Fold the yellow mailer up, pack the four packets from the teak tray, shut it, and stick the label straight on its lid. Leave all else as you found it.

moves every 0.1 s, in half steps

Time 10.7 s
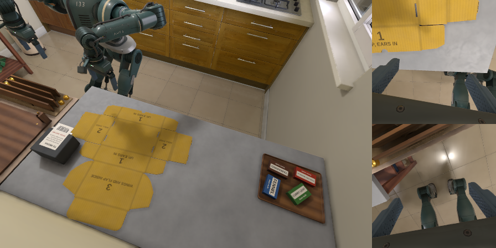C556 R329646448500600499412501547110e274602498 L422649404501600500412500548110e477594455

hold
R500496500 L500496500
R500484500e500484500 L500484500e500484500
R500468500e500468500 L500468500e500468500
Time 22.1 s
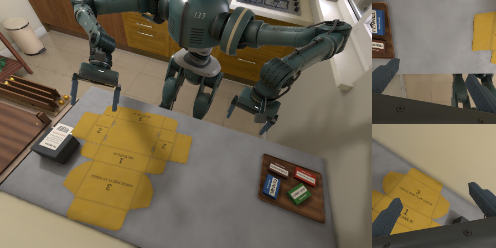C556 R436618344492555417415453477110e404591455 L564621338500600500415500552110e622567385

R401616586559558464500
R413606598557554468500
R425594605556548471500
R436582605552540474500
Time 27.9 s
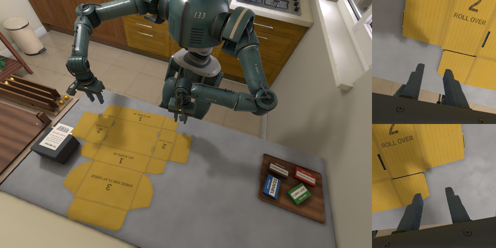C556 R408672397500600500402500522038e398607471 L511674374500600500402500522033e585619362

R500520500499500502462 L500510500500500500467
hold
hold
hold
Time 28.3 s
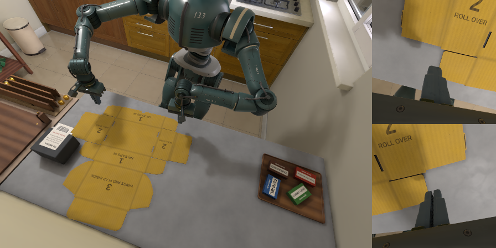C556 R408674397499600500402499522000e399608471 L511675374500600500402500522000e585620362

R501524498 L500524500
R501548498e505514493 L498548499
R503556497 L498556499
R502552496 L499552497
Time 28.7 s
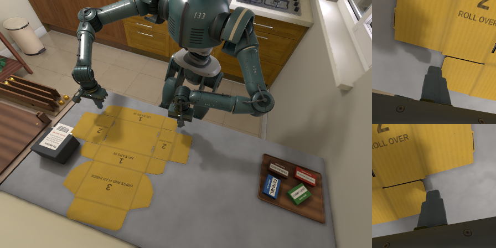C556 R408684396500600500402500522000e400611469 L510685374500600500402500522000e584623364

R503542499 L500542500
R502530501 L499530502
R500516500 L498514499
hold
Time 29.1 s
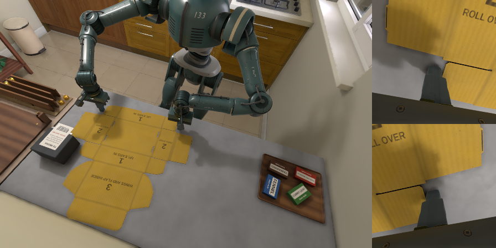C556 R409689396500600500402500522000e401614468 L510690374500600500402500522000e584626365

hold
R505504498 L493502501
R510500498 L488500502
R512498497 L488496502
R505494498 L495494502
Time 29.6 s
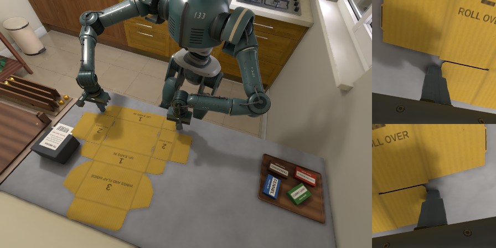C556 R410688396499600500402499522000e401614468 L509690374501600500402501522000e583626365

R503490499 L497488501
R508486501 L501486503
R530490511499502497500 L522490505499502502500e524486499
R554496521499504497500 L546496509499504502500e546482504
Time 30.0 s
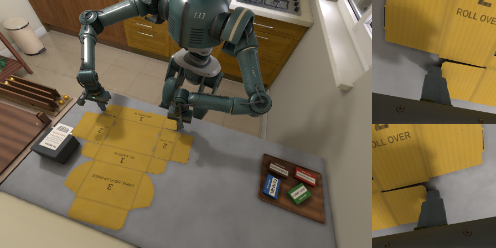C556 R412687397500600500403500523000e400614469 L511688375501600500402501522000e585625364

R565498525500504500500 L555498513499504502500
R565500525500504500500 L557500513500504500500
R565500525501504498500 L557500513502504501500
R565498525501504498500e500500500 L557500513502506501500
